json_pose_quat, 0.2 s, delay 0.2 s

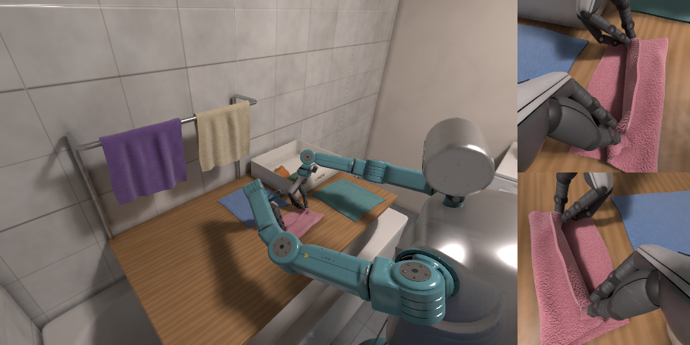R 605 -79 41, -57 3 -82, 59 70 -39, 0, tips 14 35 126, 20 49 125, 5 51 125. L 590 85 41, -57 -2 -82, -59 71 39, 0, tips 15 -34 126, 21 -51 126, 4 -49 126. Base. Camera 99 693 762, 61 -60 -51, -71 -71 -1
{"right": {"position": [0.605, -0.079, 0.041], "rotation": [0.280, -0.370, -0.880, 0.103], "gripper": 0.000, "thumb": [0.014, 0.035, 0.126], "index": [0.020, 0.049, 0.125], "middle": [0.005, 0.051, 0.125]}, "left": {"position": [0.590, 0.085, 0.041], "rotation": [0.281, 0.367, -0.881, -0.103], "gripper": 0.000, "thumb": [0.015, -0.034, 0.126], "index": [0.021, -0.051, 0.126], "middle": [0.004, -0.049, 0.126]}, "base": [0.000, 0.000, 0.000]}

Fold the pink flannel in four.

{"right": {"position": [0.609, -0.078, 0.047], "rotation": [0.253, -0.375, -0.887, 0.091], "gripper": 0.032, "thumb": [0.015, 0.024, 0.124], "index": [0.021, 0.072, 0.126], "middle": [0.004, 0.070, 0.125]}, "left": {"position": [0.594, 0.085, 0.047], "rotation": [0.252, 0.370, -0.889, -0.093], "gripper": 0.032, "thumb": [0.015, -0.023, 0.124], "index": [0.021, -0.071, 0.125], "middle": [0.004, -0.070, 0.125]}}
